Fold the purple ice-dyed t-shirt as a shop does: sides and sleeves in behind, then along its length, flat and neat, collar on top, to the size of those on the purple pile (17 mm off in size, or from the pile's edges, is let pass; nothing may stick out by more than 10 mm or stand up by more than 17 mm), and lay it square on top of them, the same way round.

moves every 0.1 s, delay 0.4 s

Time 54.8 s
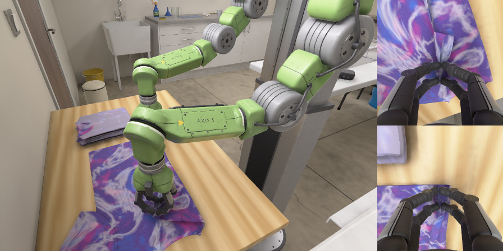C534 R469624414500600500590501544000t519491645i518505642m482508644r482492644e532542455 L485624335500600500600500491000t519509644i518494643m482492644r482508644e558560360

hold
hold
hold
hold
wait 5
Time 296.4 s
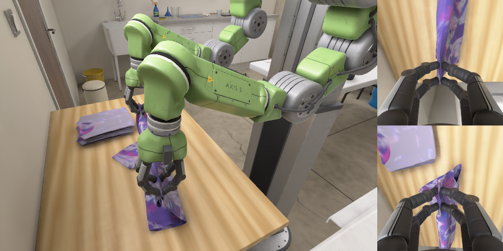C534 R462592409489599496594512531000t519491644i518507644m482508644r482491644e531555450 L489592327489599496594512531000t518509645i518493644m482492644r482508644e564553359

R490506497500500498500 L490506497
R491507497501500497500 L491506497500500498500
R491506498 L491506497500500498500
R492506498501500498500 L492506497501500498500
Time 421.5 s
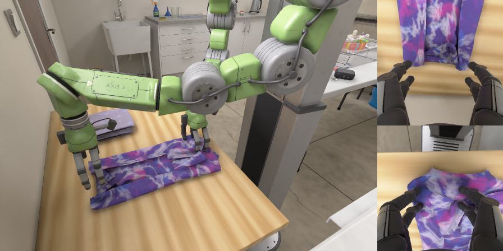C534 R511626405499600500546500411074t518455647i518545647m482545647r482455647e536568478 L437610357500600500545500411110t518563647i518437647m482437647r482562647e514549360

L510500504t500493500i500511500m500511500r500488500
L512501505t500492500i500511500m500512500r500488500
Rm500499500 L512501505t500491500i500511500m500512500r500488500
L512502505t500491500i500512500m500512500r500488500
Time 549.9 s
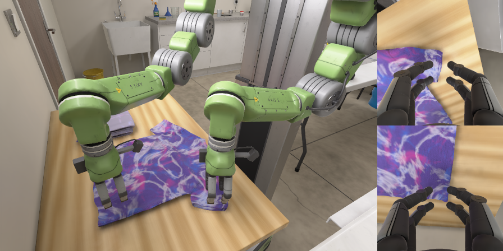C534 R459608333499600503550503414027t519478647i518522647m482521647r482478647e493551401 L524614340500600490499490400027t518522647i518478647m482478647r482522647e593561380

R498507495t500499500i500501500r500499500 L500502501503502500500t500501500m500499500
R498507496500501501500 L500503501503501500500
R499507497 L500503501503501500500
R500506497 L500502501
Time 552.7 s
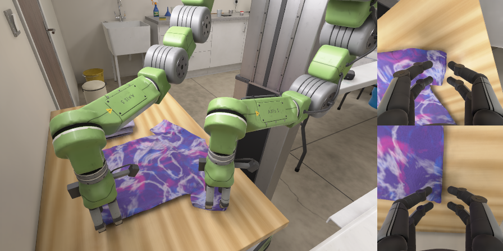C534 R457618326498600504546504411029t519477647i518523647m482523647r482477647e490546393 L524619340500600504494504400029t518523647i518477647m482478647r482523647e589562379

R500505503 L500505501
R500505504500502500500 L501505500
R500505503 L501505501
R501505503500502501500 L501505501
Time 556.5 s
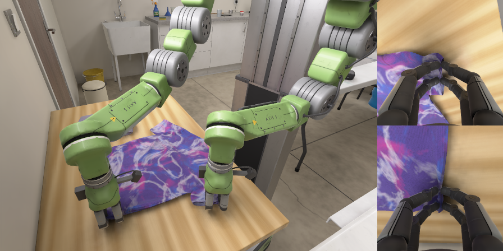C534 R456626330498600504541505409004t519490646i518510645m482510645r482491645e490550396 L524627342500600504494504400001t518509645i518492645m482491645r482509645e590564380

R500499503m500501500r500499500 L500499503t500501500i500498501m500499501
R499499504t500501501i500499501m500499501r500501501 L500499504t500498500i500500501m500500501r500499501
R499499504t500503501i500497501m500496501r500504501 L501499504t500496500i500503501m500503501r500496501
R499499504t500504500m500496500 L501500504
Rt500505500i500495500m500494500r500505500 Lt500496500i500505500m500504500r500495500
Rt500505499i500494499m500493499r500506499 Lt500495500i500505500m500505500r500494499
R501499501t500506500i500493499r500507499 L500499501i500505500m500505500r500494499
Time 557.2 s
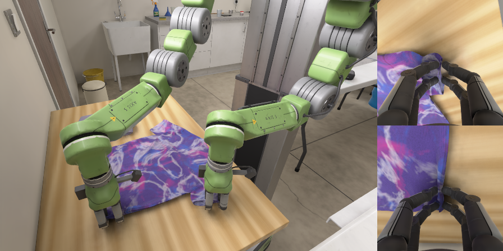C534 R456626330498600504541505409005t519490646i518511646m482511646r482490646e491550396 L524626342500600504494504400004t518510646i518490646m482490646r482511646e590564380

R501499501t500505499i500495499m500496498 Lt500495500i500506500m500506500r500494500
R500498502t500512494i500483491m500482491r500517491 L500498501t500495498i500507497m500506497r500494497
R500498502499500500500t500523487i500467481m500467480r500532480 L500496501t500484492i500523488m500522488r500478488
R500497502t500531480i500457469m500456469r500541469 L500495502499499500500t500474484i500536475m500536476r500464476
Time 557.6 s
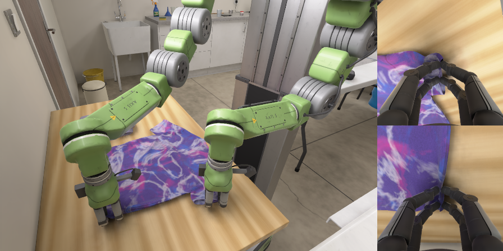C534 R455626331498600504541504409001t519493647i518509648m482509648r482492648e491551397 L524626343500600504494504400000t518506647i518494647m482493647r482506647e591564380

R500496502 L499494503t500470480i500542469m500541470r500460470
R499495502 L499493504499498499500m500540470
R500496502499500499500 L498491505500498498500
R500496503 L498490505500497498500t500472481
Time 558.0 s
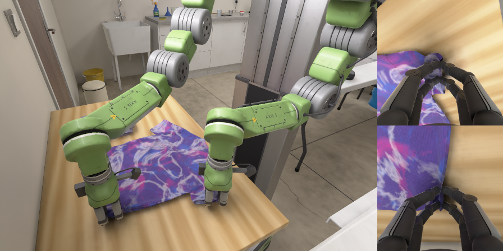C534 R455625331498600504541504409000t519493648i518509648m482509648r482494648e491551397 L524625343500600504494504400000t518505648i518494648m482494647r482505647e590563380

R499496503 L497489506500497498500
R499495503499499500500 L497488507500496498500
R499495503 L497487508500496497500
R499495504 L496486509500495497500
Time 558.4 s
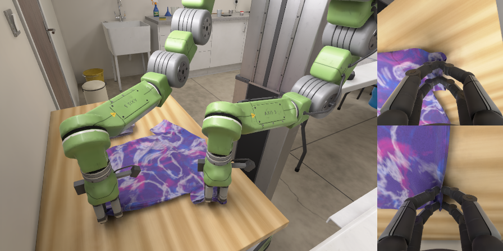C534 R455624332499600503541503409000t519494648i518509648m482508648r482494648e491552398 L524623344501600503497503400000t518503647i518494648m482495647r482504647e590563380

R499495504499500499500 L495485510500495497500
R499495504 L495485511500494497500t500501500i500502499m500501500r500500499
R499495503499499500500 L495486511500494497500i500501499
R499496504499499500500 L494486512501494498500t500500499i500503498m500502499r500499499
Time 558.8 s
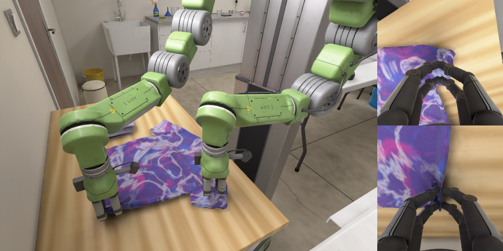C534 R455623332499600502542502409000t519494648i518509648m482508648r482494648e491552400 L522618347504600503502503400000t518503647i518494648m482495647r482504647e589561378

R499496504 L494486512501493498500t500493496i500512494m500511494r500489494
R499495504499500499500 L495487513501493498500t500493496i500511494m500510494r500489495
R499495504498500499500 L494488513501492498500t500497498i500506497m500505497r500494497
R499497505498499499500 L494489514501492499500
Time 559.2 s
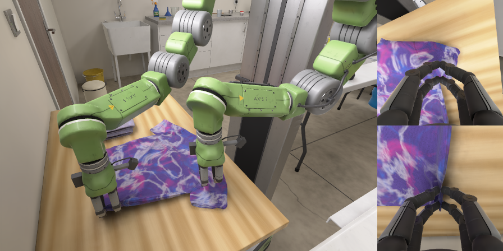C534 R454621333500600501542501409000t519494648i518509648m482508648r482494648e491553401 L520612351508600503510503401000t518505647i518493648m482494648r482506648e587557376

R499497505 L494490514502492499500
R498496504499499500500 L494491514502493499500
R499497505498500499500 L494491513502493499500
R499498505498500499500 L494493513501493499500
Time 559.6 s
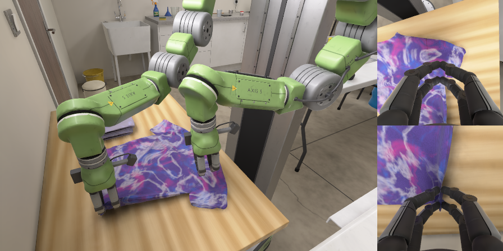C534 R453619335501600499543499410000t519494648i518509648m482508648r482494648e491554403 L518607356511599506521503402000t518505646i518494647m482494647r482506647e584553375

R499498505498499499500t500530481 L494494513501492500500t500497498i500505497m500505497
R498498505498499499500 L495495513502493500500r500495497
R498498505 L495496512502493500500
R498498505498500500500 L495498512502493500500i500505498m500505498r500496498
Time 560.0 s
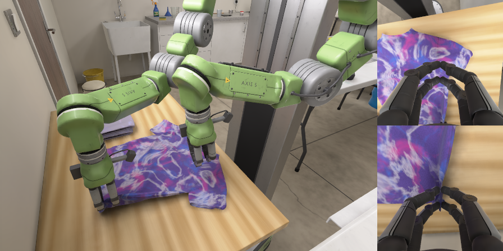C534 R453618336502600497544496410000t519494648i518509648m482508648r482494648e491555405 L515603361511599509531505405000t518506646i518494647m482494647r482506647e582550374

R499499505498500499500 L495499512502493500500t500498499
R499500505498499499500 L496500511502493501500m500504498
R498499505498499499500 L496501510502493501500
R498500505498499499500 L496502510501493501500
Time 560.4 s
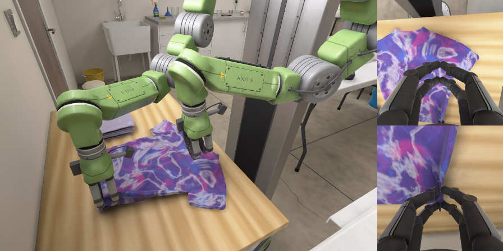C534 R452618338503600494544493411000t519494648i518509648m482509648r482494648e491556407 L512601366511599512541507409000t518506646i518493647m482494646r482506646e581548374

R498500505498500499500 L496502510501493502500i500504498
R499500505498500499500 L497503509501493502500r500496498
R499500505498499499500 L497503509501494502500
R499500505498499499500 L497503509501495501500
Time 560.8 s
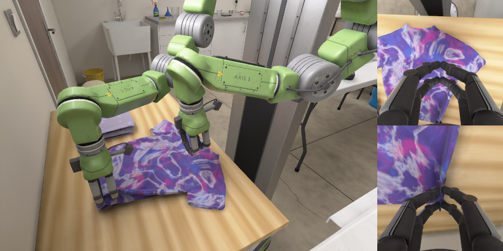C534 R451618340504600491545490411000t519494648i518509648m482509648r482494648e491557410 L510601370509598516550509414000t518506646i518494647m482494646r482506646e580547374

R498501504498500499500 L498503508501495501500
R499501504498500499500 L498503506501496502500
R499501503 L498503505501496502500
R500500502 L499502504
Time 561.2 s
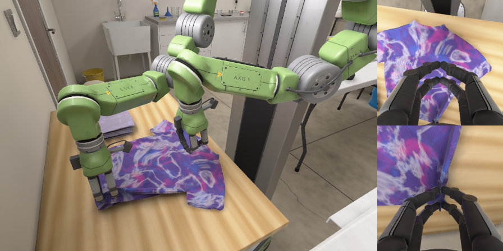C534 R450618341506599489546487412000t519494648i518509648m482509648r482494648e491559412 L508602374505598518558512419000t518506646i518494647m482494646r482506646e581548374

Lm500504498
R501499501 Lr500497498
hold
L502500500
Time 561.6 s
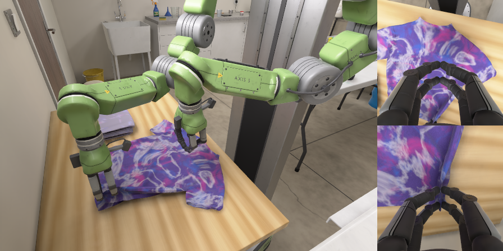C534 R450619343507599486546485412000t519494648i518509648m482509648r482494648e490559414 L507604377502598519563514423000t518506646i518493646m482494646r482506646e582549374

L503500495499502500500e501503500
Re499501499 L505500489499504501500t500498499m500503499e502505500
L507500484499506501500t500500499i500501499m500501499r500499499
L508501482499507501500t500504500i500497500m500496500r500504500
L509502481498507501500t500508501i500492501m500491501r500508501
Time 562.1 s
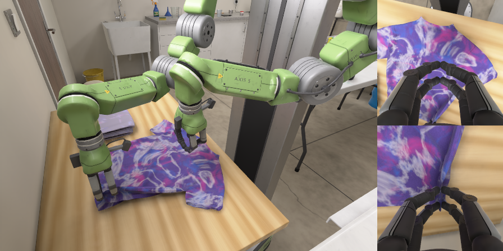C534 R450619343507599487546485412000t519494648i518509648m482509648r482494648e491559414 L507604377502598519563514424000t518506646i518493646m482494646r482507646e582549374

L509502480498508501500t500508501i500492501r500508501
L509502479498509501500t500506500i500493500m500493501r500507501
L509503479498509501500t500504500i500495500m500495500r500505500
L509504480498510501500m500497500
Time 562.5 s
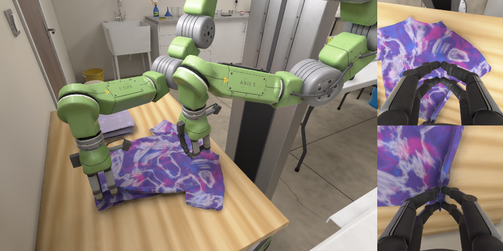C534 R450618343507599486546485412000t519494648i518509648m482509648r482494648e490560414 L510605370502598518556514418000t518508646i518492646m482492646r482508645e583550375

L509504480498510501500t500503500i500497500m500497500r500503500
L509504480497511501500t500502500r500501500
L508505481497511501500t500503500i500497500m500497500r500502500
L507505483498511502500m500498500
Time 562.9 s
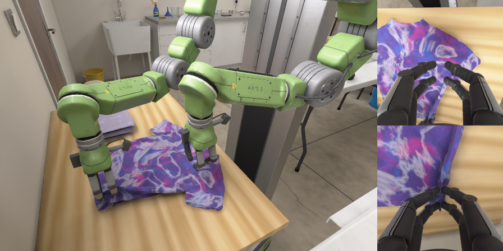C534 R450618343507599487546485412000t519494648i518509648m482509648r482494648e490560414 L513606361502599515545513412016t518516646i518484647m482484647r482516646e585552375

L507506484498510502500t500503500i500497500m500497500r500503500
L507506486497510501500
L506507488497511501500t500502500i500497499m500498500r500503500
L505507489498511502500i500498500m500498500
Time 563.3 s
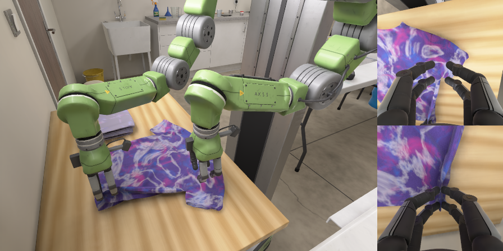C534 R450618343507599487546485412000t519494648i518509648m482509648r482494648e490560414 L517608352503599512530511405022t518519646i518481647m482481647r482518646e585554376

L504507490498510502500t500502500i500497500m500497500r500503500
L504508492498510501500t500502500
L503507494498510501500t500502500i500497500m500498500r500502500
L503507496498509501500t500503500m500498500r500502500
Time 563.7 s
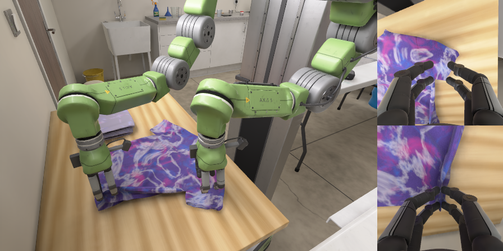C534 R450618343507599487546485412000t519494648i518509648m482509648r482494648e490560414 L519611346502600509515509402027t518522646i518479646m482479647r482521646e586556377

L502507497498508501500i500498500m500498500r500502500
L502507498498508501500t500502500i500498500m500497500r500503500
L501507499498508501500t500502500i500497500r500503500
L501506500498506501500m500498500
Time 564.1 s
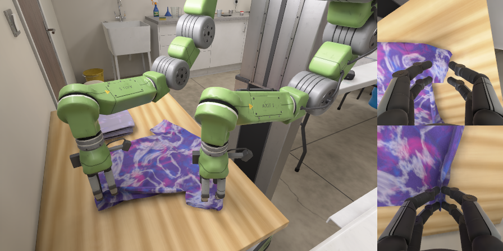C534 R450618343507599487546485412000t519494648i518509648m482509648r482494648e490560414 L521614343501600507501507400032t518524646i518476647m482476647r482524646e586559377

L501505500499505501500
L501503501
L501501501
hold
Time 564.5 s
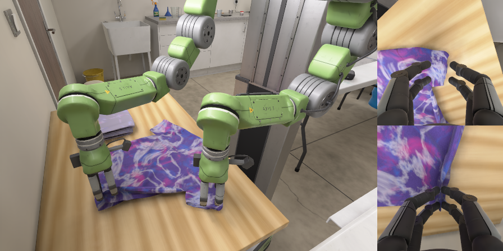C534 R450618343507599487546485412000t519494648i518509648m482509648r482494648e490560414 L521617342501600504489504401037t518527646i518473647m482473647r482527646e587561378

hold
L500501501
L500503501
L501505501
L501506501499501501500
L501506501
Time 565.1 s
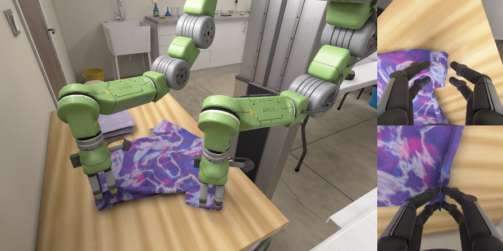C534 R450618343507599487546485412000t519494648i518509648m482509648r482494648e490560414 L521619342500600503486503401039t518527646i518472647m482473647r482528646e588562378

L500506501
L500506501
L500507501
L501506501
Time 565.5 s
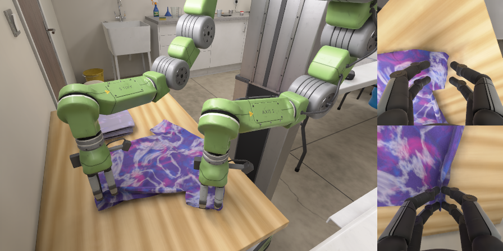C534 R450619343507599487546485412000t519494648i518509648m482509648r482494648e490560414 L521621342500600503485503401039t518527646i518472647m482473647r482528646e588562378

L501504501
L501503501
L500503501
L500503501
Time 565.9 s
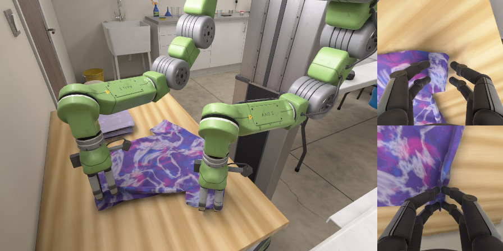C534 R450618343507599487546485412000t519494648i518509648m482509648r482494648e490560414 L521623342500600503485503401039t518527646i518472647m482473647r482528646e588563379

L500502500
L501502500
L501502501
hold
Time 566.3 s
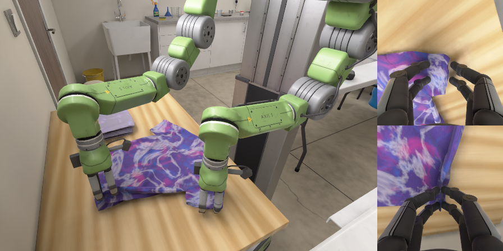C534 R450618343507599487546485412000t519494648i518509648m482509648r482494648e490560414 L521625342500600503485503401039t518527646i518472647m482473647r482528646e588564379

Lt500498500i500502500m500502500r500498500
L501500502t500496499i500507498m500507498r500493498
L501500504t500499500i500502500m500502500r500498500
L501500504t500496500i500506499m500506499r500494499
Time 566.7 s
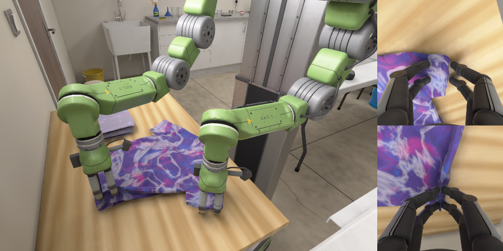C534 R450619343507599487546485412000t519494648i518509648m482509648r482494648e490560414 L521626342500600503485503401039t518527646i518472647m482473647r482528646e588564379

L501500504t500486496i500520494m500520494r500481494
L501500504t500475490i500533485m500534484r500466485
L501500504t500473487i500536481m500536480r500464481
L501499504t500481492i500525487m500525487r500475487
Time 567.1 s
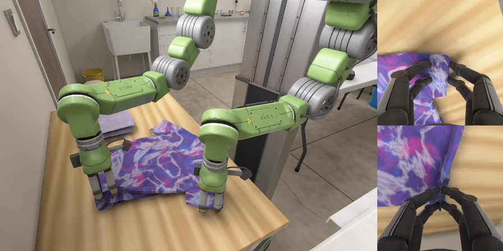C534 R450619343507599487546485412000t519494648i518509648m482509648r482494648e490560414 L521627343500600503485503401032t518525646i518476646m482477646r482524645e589564379

L501499504t500484493i500522489m500523488r500477488
L501499504t500483492i500524487m500525487r500476487
L501500503t500481491i500525485m500527485r500474485
L501500503t500480490i500526485m500527484r500473485
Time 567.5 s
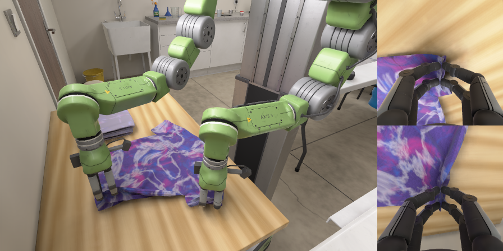C534 R450618343507599487546485412000t519494648i518509648m482509648r482494648e490560414 L521627344500600503485502401000t518510641i518494640m482493641r482507641e590564379

L501500503i500526484
L501499504t500480489i500527483m500528482r500472483
L501499504t500479489i500528483m500529482r500471483
hold
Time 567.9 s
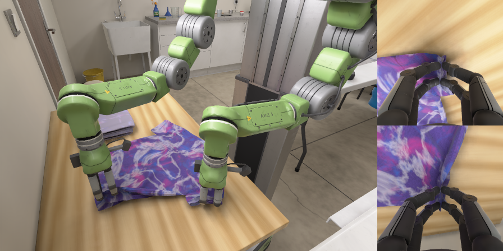C534 R450618343507599487546485412000t519494648i518509648m482509648r482494648e490560414 L522626345500600503485502401000t518510643i518494642m482493642r482508642e590564379

Lr500471482
L501500501t500478488m500529481
Li500529482m500529482
hold
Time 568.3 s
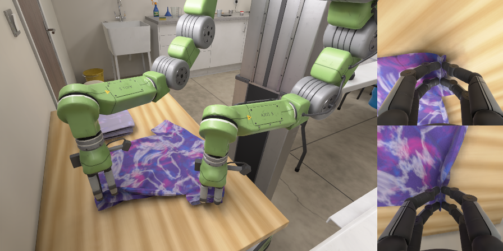C534 R450618343507599487546485412000t519494648i518509648m482509648r482494648e490560414 L522626346500600503485502401000t518509643i518494642m482493643r482507643e591563379

hold
Lr500470481
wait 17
Lm500529481
Lt500477487
Li500530481
hold
Lr500468479
hold
hold
L500499501
L500497501500499499500
L500496501
L499495502
L499494503500499500500
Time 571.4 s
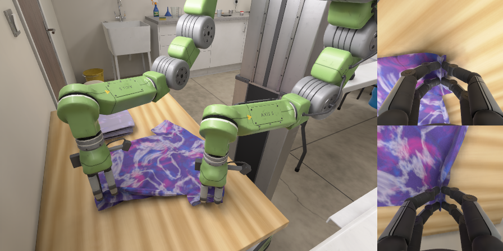C534 R450618343507599487546485412000t519494648i518509648m482509648r482494648e490560414 L522626347500600503485502401000t518509644i518494643m482495643r482508644e591563379

L499493503500498499500
L499492504500497499500
L499492504500497498500
L498491505500496498500
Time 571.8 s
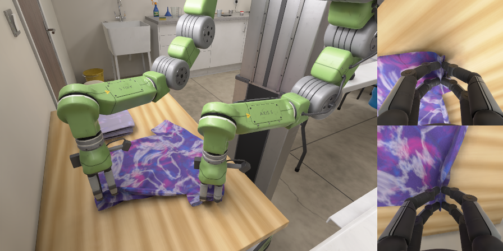C534 R450619343507599487546485412000t519494648i518509648m482509648r482494648e490560414 L521625347500600503486503401000t518509644i518494643m482495643r482508644e591563379

L497490505500496498500
L497490506500496498500
L498490506500495498500
L497490507500495498500
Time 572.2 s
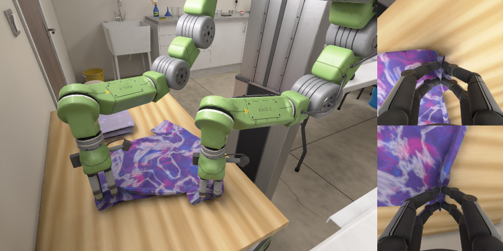C534 R450618343507599487546485412000t519494648i518509648m482509648r482494648e490560414 L521622348503600503490503401000t518509644i518494643m482495643r482508644e590562378

L497490507500495497500
L497490507500494497500
L496489508500494497500
L496490508500494497500
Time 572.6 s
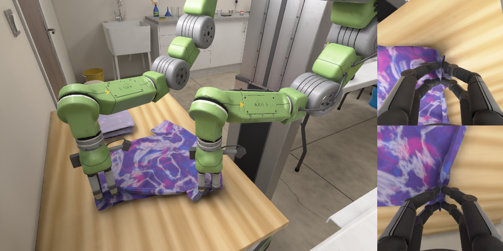C534 R450619343507599487546485412000t519494648i518509648m482509648r482494648e490560414 L520618350505600503497503400000t518509644i518494643m482495643r482508644e588560377

L496490508501494498500
L496491508501493498500
L497491509501493498500
Re500499500 L496492509501494498500e494498498
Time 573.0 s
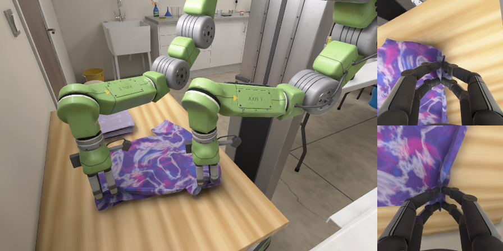C534 R450619343507599487546485412000t519494648i518509648m482509648r482494648e490560414 L518614353509600503505503400000t518509644i518494643m482495643r482508644e586558376

L497493508501494499500
L496494508501494499500
L497494508501494499500
L497494507501495499500
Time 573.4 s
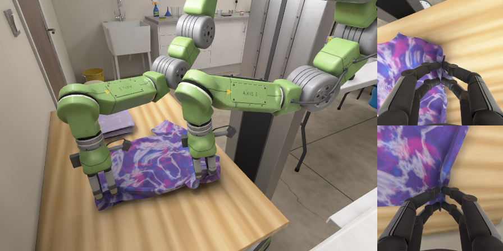C534 R450618343507599487546485412000t519494648i518509648m482509648r482494648e490560414 L516610356512599505515504401000t518509644i518494643m482495643r482508644e583555375

L497495506501495499500
L498497505501496499500
hold
hold
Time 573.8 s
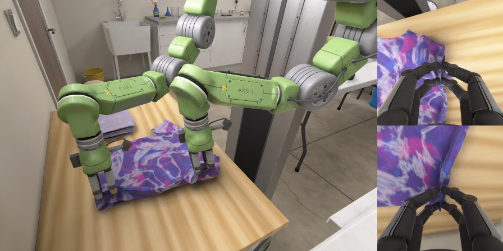C534 R450619343507599487546485412000t519494648i518509648m482509648r482494648e490560414 L515607359513599508523505403000t518509644i518494643m482495643r482509645e581553374

hold
L500498503500498500500
L498497505500496500500
L498496506500495500500
L498497507501495500500
